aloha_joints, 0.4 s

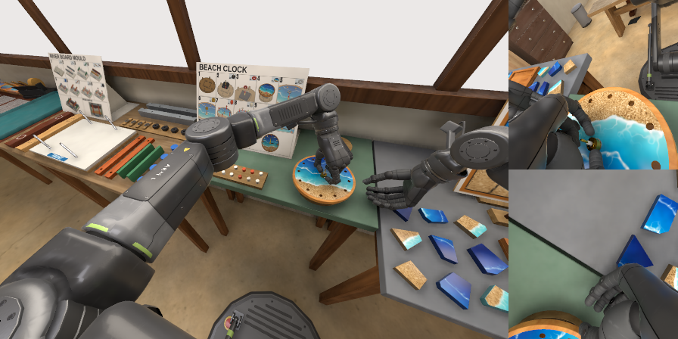R joints 86 48 -74 95 -87 82 -40, 538 -148 830, 6 83 -56, -4 -55 -83, 21, tips 15 29 124, 21 65 126, 4 65 126, -12 65 122, -27 67 109. L joints 94 6 -81 50 117 -93 -90, 535 -22 826, -1 0 -100, 71 71 0, 10, tips 17 -29 106, 19 -63 108, 7 -45 62, -10 -43 56, -22 -42 51. Torso joints 176. Base. Camera 159 30 1254, 59 29 -75, 37 -93 -7
[1.635, 0.099, -1.415, 0.871, 2.043, -1.623, -1.566, 0.11, 0.017, -0.029, 0.106, 0.019, -0.063, 0.108, 0.007, -0.045, 0.062, -0.010, -0.043, 0.056, -0.022, -0.042, 0.051, 1.502, 0.831, -1.288, 1.665, -1.512, 1.426, -0.695, 0.22, 0.015, 0.029, 0.124, 0.021, 0.065, 0.126, 0.004, 0.065, 0.126, -0.012, 0.065, 0.122, -0.027, 0.067, 0.109, 0.176, 0.000, 0.000, 0.000]

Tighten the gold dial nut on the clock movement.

[1.637, 0.194, -1.426, 1.033, 2.035, -1.464, -1.340, 0.10, 0.018, -0.030, 0.106, 0.018, -0.064, 0.108, 0.006, -0.046, 0.070, -0.010, -0.041, 0.064, -0.022, -0.041, 0.055, 1.508, 0.831, -1.286, 1.669, -1.511, 1.431, -0.690, 0.22, 0.015, 0.029, 0.124, 0.021, 0.065, 0.126, 0.004, 0.065, 0.126, -0.012, 0.065, 0.122, -0.027, 0.067, 0.109, 0.174, 0.000, 0.000, 0.000]
